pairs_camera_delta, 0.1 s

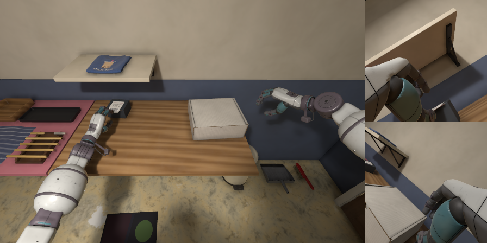R 403 -70 814, -29 35 89, -49 -85 18, 41, tips 21 27 153, 30 89 155, 6 89 155. L -410 -23 928, 9 -28 96, -6 96 28, 40, tips 21 -27 153, 30 -88 155, 6 -88 154. Base. Head 0 43. Camera 1504, 0 -73 -68

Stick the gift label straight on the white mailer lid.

R: position x=+1 y=+0 z=+0 rotation rx=+0.0 ry=-0.1 rz=+0.1 grip=+1 thumb thumb_x=+0 thumb_y=+0 thumb_z=+0 index index_x=+0 index_y=+0 index_z=-1 middle middle_x=+0 middle_y=+0 middle_z=+0 | L: position x=+1 y=+0 z=+0 rotation rx=+0.0 ry=-0.1 rz=+0.0 thumb thumb_x=+0 thumb_y=+0 thumb_z=+0 index index_x=+0 index_y=+0 index_z=+0 | base forward=+0 left=+9 turn_left=-0.1 | head pan=-0.1 tilt=+0.0
